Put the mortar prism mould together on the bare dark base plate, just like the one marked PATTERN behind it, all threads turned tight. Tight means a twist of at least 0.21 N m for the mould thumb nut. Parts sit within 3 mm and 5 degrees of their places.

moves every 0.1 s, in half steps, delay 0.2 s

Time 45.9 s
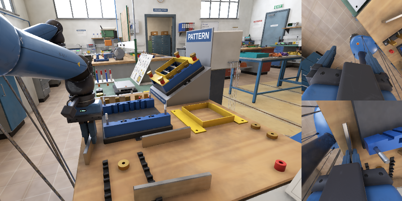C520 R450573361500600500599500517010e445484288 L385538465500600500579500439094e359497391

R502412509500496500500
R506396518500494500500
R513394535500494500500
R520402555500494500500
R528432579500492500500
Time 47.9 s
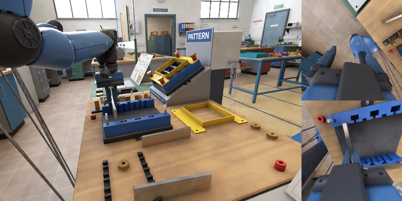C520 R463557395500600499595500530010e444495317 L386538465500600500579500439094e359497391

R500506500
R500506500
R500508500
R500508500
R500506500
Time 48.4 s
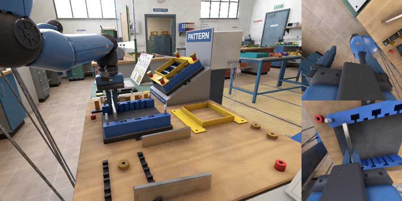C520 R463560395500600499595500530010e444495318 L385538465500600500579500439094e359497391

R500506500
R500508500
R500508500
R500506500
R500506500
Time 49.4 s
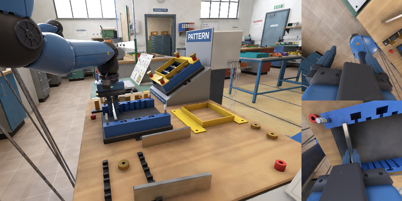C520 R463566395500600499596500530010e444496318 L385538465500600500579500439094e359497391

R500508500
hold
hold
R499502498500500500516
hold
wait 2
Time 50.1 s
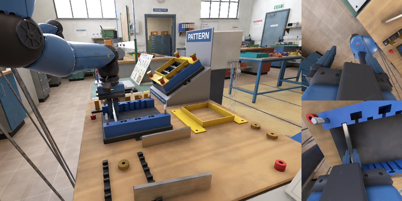C520 R463568395500600499596500530010e444496319 L385537465500600500579500439094e359497391

hold
R500500500
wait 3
R500498500
R500494500
R500482500
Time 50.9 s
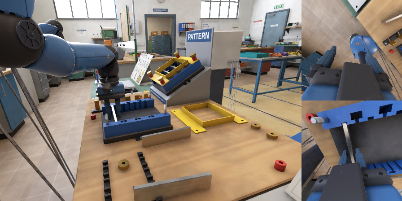C520 R463568395500600499596500530026e444496318 L385538465500600500579500439094e359497391

R498466501500504500500
R499444506500512500500
R499426518500526500500
R496422545500550500500
R492432573498570501500
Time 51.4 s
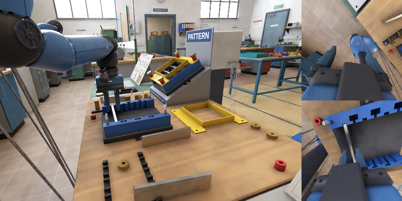C520 R462558396500600500597500523026e444495318 L385538465500600500579500439094e359497391

R490454594498584501500
R490476604500590500500
R488492606500594500500
R487506604500592500500
R488522601500586500500
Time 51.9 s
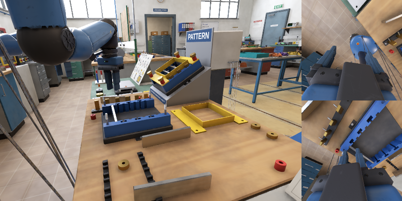C520 R460545416500600500591500459026e449497338 L385538465500600500579500439094e359497391

R491536589500576500500
R493550562502558499500
R496554535503538500500
R499542516503520500500
R500526503503508500500
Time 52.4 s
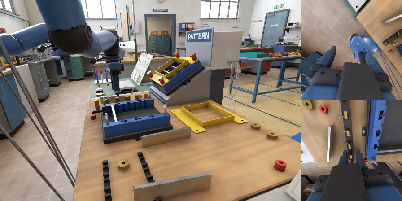C520 R457555442500600499536499407026e450493362 L385538465500600500579500439094e359497391

R500512497
hold
R499500498500500500500
hold
R500500500
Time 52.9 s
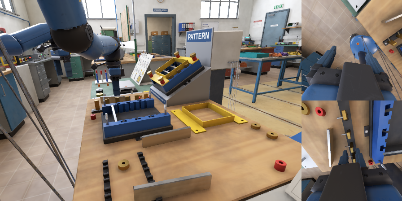C520 R457560443500600500530500405026e451493364 L385537465500600500579500439094e359497391

R502506499
R502520499
R502528499
R502530499
R500524500
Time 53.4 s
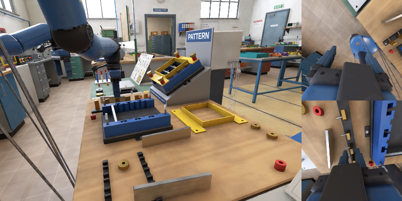C520 R457563443500600500530500405026e451493364 L385538465500600500579500439094e359497391

R500512500
hold
hold
R500498500499502498474
hold
R500500500500500500500
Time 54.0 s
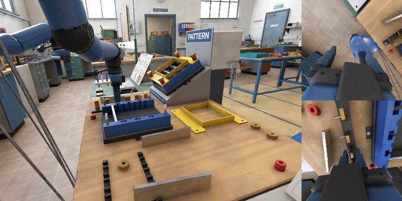C520 R457567443500600500530500405026e451492365 L385538465500600500579500439094e359497391

R500500500
hold
hold
hold
R500490500
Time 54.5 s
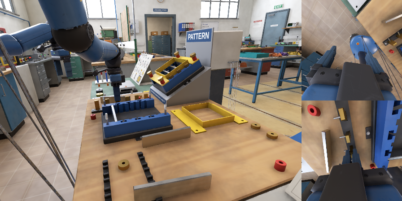C520 R457567443500600499529499404009e451492365 L385538465500600500579500439094e359497391

R500480500
R499462498
R501444494
R507428472
R514422448500500500500
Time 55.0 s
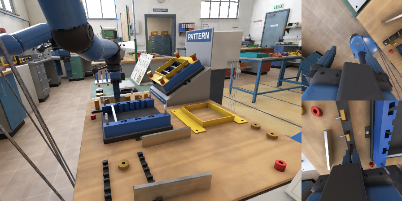C520 R457562443500600500529500404009e451493364 L385538465500600500579500439094e359497391

R519446419
R526478397
R529496387
R530500386
R530500386
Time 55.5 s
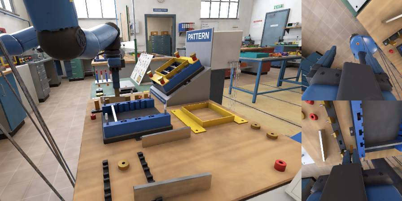C520 R461547426500600500529500404009e450497347 L385538465500600500579500439094e359497391

R529502387
R529504387
R530504389
R525506399
R521510415
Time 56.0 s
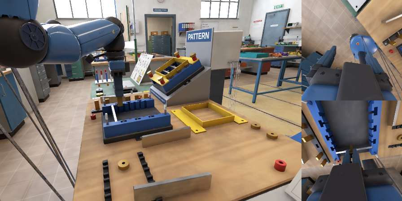C520 R470547395500600500529500404009e443496320 L385538465500600500579500439094e359497391

R514514442499498498500
R507516472
R503512490
hold
hold
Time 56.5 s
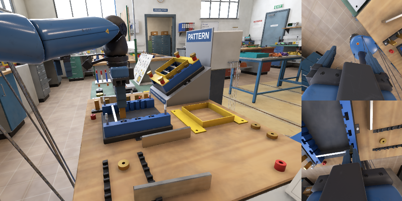C520 R475550375500600500530500405009e431491309 L385537464500600500579500439094e359497391

hold
hold
R499502498
R500506497
R502508499
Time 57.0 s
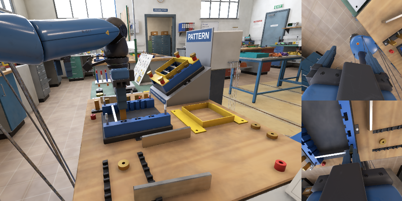C520 R475551375500600500530500405009e431491309 L385537465500600500579500439094e359497391

R500508500
R500510500
R500510500
R500510500
R500510500
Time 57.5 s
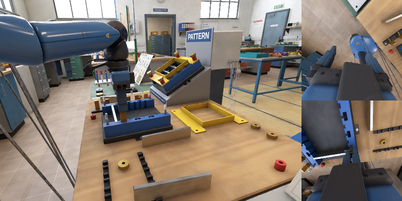C520 R476553375500600500530500405009e430491309 L385538465500600500579500439094e359497391

R500510500
R500510500
R500508500
R500508500
R500510500
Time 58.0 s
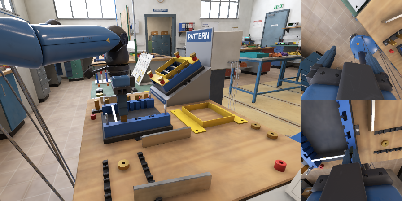C520 R476556375500600500530500405009e430491309 L385538465500600500579500439094e359497391

R500510500
R500510500
R499510498
R499510498
R500510500
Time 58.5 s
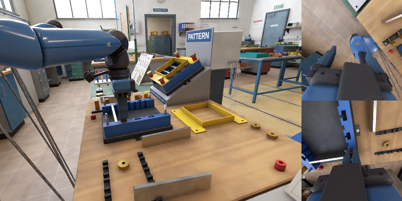C520 R476559375500600500530500405009e431492309 L385538465500600500579500439094e359497391

R500510500
R500508500
R500506500
hold
hold
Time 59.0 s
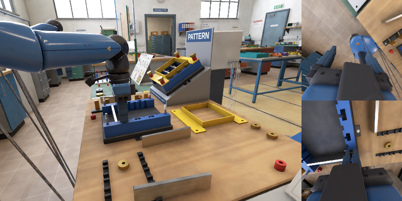C520 R475562375500600500530500405009e431492309 L385538465500600500579500439094e359497391

R500502500500500500510
hold
hold
hold
hold
hold
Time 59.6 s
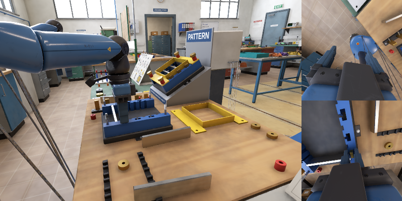C520 R475562375500600500530500405019e431492310 L385538465500600500579500439094e359497391

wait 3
R500498500
R500492500
R500478500
R500460507
R497436527
R496432555
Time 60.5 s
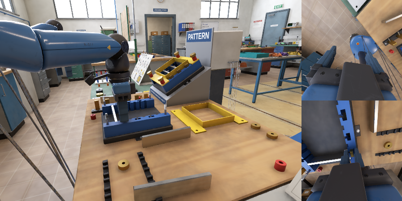C520 R476560375500600500530500405019e431492309 L385538465500600500579500439094e359497391

R493456592
R492482618
R492496628
R491500629
R489500627
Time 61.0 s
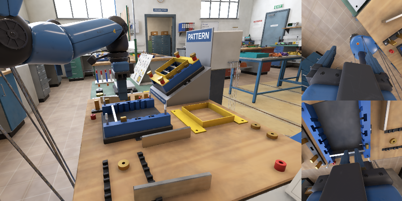C520 R474547394501600500530500405019e442496321 L385537464500600500579500439094e359497391

R490502624501500502500
R491510626
R492522620
R493538605
R494546579
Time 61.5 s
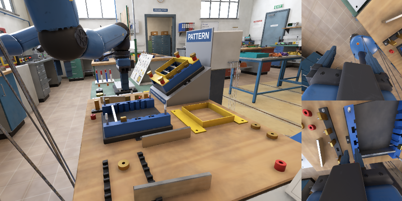C520 R470549429500600499530499405019e452496352 L385537465500600500579500439094e359497391

R497544540
R500532510
R502516499
hold
hold
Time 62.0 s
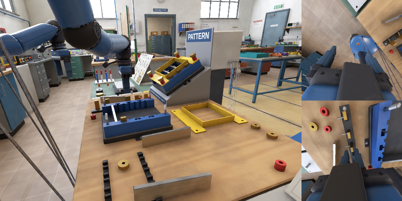C520 R469559447500600499530499405019e454491369 L385538465500600500579500439094e359497391

hold
hold
R498508501500502500507
R497516500
R499524498
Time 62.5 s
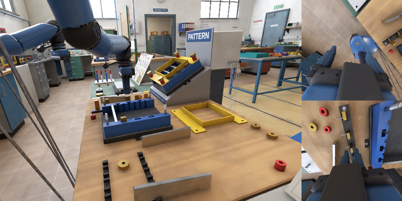C520 R469560446500600500530500405019e455491369 L385538465500600500579500439094e359497391

R500528500
R500524500
R500516500
R500508500
hold
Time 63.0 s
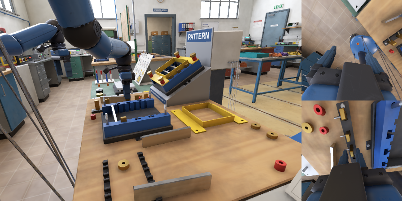C520 R469566446500600500529500404026e455490370 L385537465500600500579500439094e359497391

hold
R500498500500500500474
hold
hold
hold
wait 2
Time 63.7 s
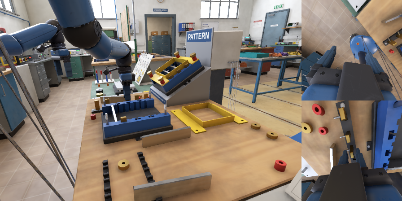C520 R469567446500600500529500404026e455490370 L385538465500600500579500439094e359497391

hold
hold
R500498500
R500490500
R500478500
R500458497
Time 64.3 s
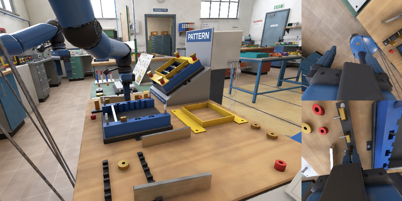C520 R469567447500600500529500404009e455490370 L385538465500600500579500439094e359497391

R501440492
R508426467
R514424442
R521452415
R528482393
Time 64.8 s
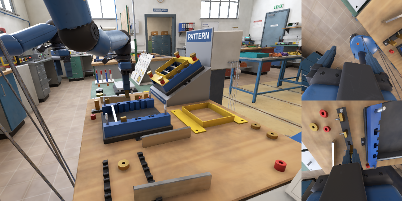C520 R470551442500600500529500404009e454492365 L385538465500600500579500439094e359497391

R529498384
R529502387
R529502387
R529502387
R529504387
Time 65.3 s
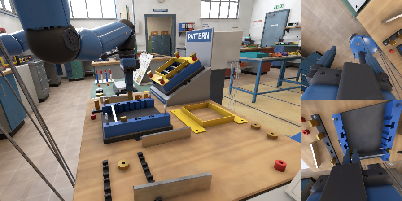C520 R478547413499600500529500404009e450497341 L386537465500600500579500439094e359497391

R529504387
R525506399
R519512419
R512516449
R508516477
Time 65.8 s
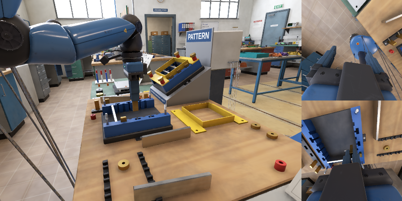C520 R486548384499600500529501404009e438496322 L385537465500600500579500439094e359497391

R504510492
hold
hold
hold
R500502500
R500504500
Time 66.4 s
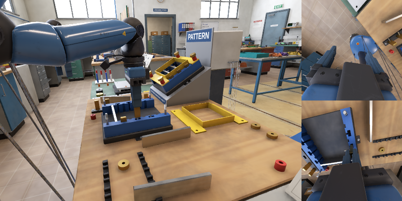C520 R487551379500600500529500404009e434495319 L386538465500600500579500439094e359497391

R502506499500498500500
R502508499
R500510500
R500510500
R500510500
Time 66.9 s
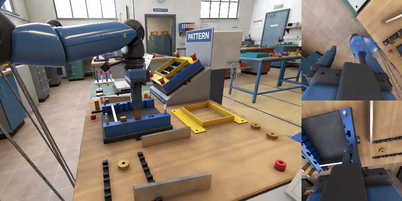C520 R487552379500600500530500405009e434495319 L385538465500600500579500439094e359497391

R500510500
R500508500
R500508500
R500510500
R500510500
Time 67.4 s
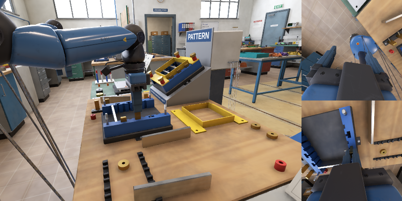C520 R487555379500600500530500405009e434495319 L385538465500600500579500439094e359497391

R500510500
R500510500
R500510500
R500510500
R500508500
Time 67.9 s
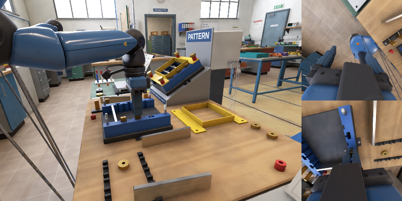C520 R487558379500600500530500405009e434495320 L385538465500600500579500439094e359497391

R500508500
R500510500
R499510498
R499508498
hold
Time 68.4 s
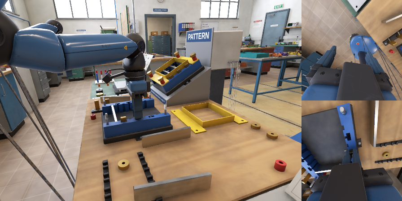C520 R487561379500600500530500405009e434495320 L385538465500600500579500439094e359497391

R500502500
hold
hold
R500500500
hold
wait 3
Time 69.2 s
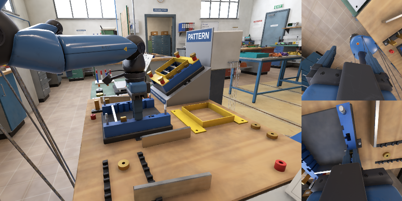C520 R487562379500600500530500405009e434495320 L385538465500600500579500439094e359497391

hold
hold
hold
R500500500500500500510
hold
R500502500
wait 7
R500496500
R500486500
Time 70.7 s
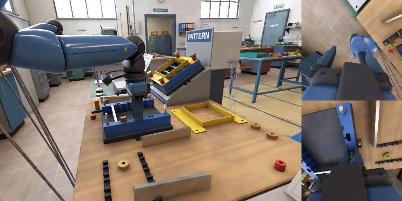C520 R487562379500600500530500405019e434495320 L385538465500600500579500439094e359497391

R502470499501500502500
R508448494499500506500
R524436485498500507500
R552448469495500514500
R576472454493500520500
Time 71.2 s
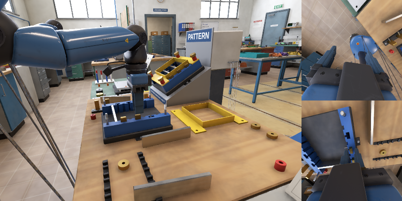C520 R489554378497600500530500405019e434495320 L385537465500600500579500439094e359497391

R586506449492500523500
R580538453494500522500
R555560467493500518500
R529568479494500512500
R510554490496500505500
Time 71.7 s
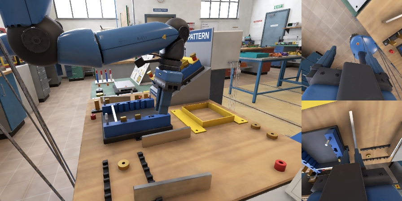C520 R508554367479598495530501405019e447497335 L386538465500600500579500439094e359497391

R500532497
R498514501
R500504500
R502500499500500500500
hold
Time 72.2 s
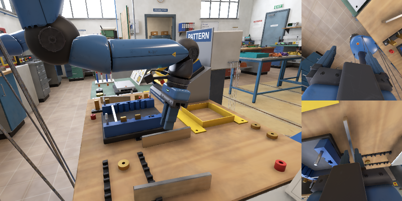C520 R511564365475597492530500405019e453497337 L385538465500600500579500439094e359497391

hold
R500500500500500500507
R500508500
R500518500
R500528500
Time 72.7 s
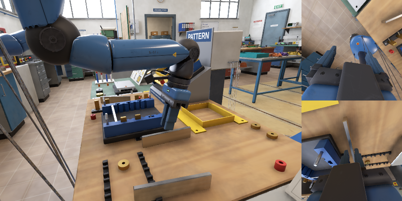C520 R511565365475597492530500405019e453497337 L386538465500600500579500439094e359497391

R502534499
R500528500
R500518500
R499508498
R499502498
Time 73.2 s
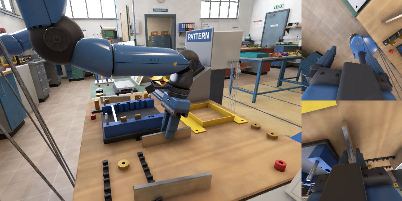C520 R511572365475596492530500405026e454497338 L386538465500600500579500439094e359497391

hold
hold
R500500500499500498474
hold
R500500500500500500500
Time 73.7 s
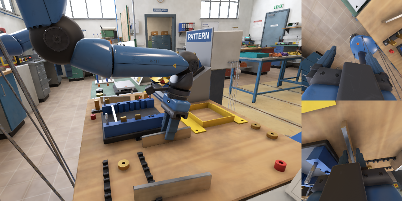C520 R511573364475597492530500405026e454497338 L385538465500600500579500439094e359497391

hold
R500498500
hold
hold
R500488500
R500476500500498500500
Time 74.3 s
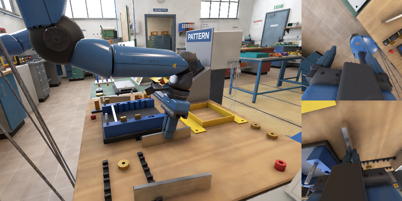C520 R511573364475597492530500405010e454497338 L385538465500600500579500439094e359497391

R500458500502490499500
R500440500503476498500
R501428502504452495500
R501422502505428494500
R501424504505414494500
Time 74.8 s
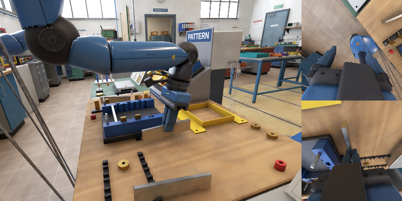C520 R511565364477597491539501408010e452497337 L386537465500600500579500439094e359497391

R499428508504408495500
R491436519498406497500
R488448534494406499500
R480468554491406502500
R473488575490414503500
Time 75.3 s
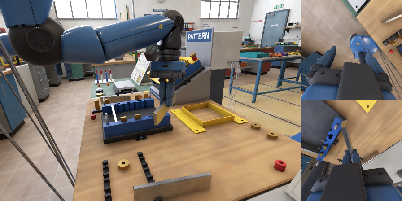C520 R511545367494598482594499465010e447497335 L386537465500600500579500439094e359497391

R472498593493442500500
R471500606498472501500
R471512609
R475528601500500500500
R482548573
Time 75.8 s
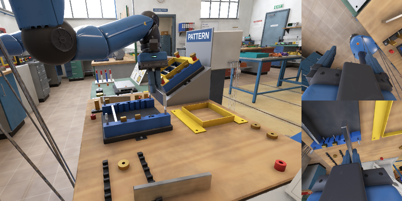C520 R503542388508596475596500529010e452497340 L385537465500600500579500439094e359497391

R488558541
R493548518
R498528504
R502512499
hold
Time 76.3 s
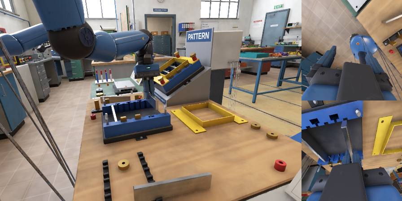C520 R498554406508596474595500530010e456496350 L386538465500600500579500439094e359497391

hold
hold
hold
R500500500
R500504500501500502500
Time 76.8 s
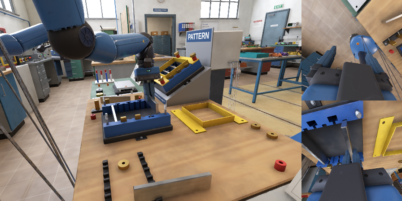C520 R499556406508596475596500529010e456496350 L386538465500600500579500439094e359497391

R499506498
R497506500
R498506501
R500508500
R500508500
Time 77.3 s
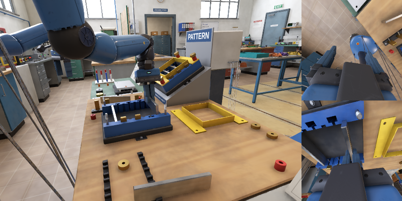C520 R499558405507597475596500529010e456496350 L386538465500600500579500439094e359497391

R500506500
R498506501
R498508501
R500508500
R500506500
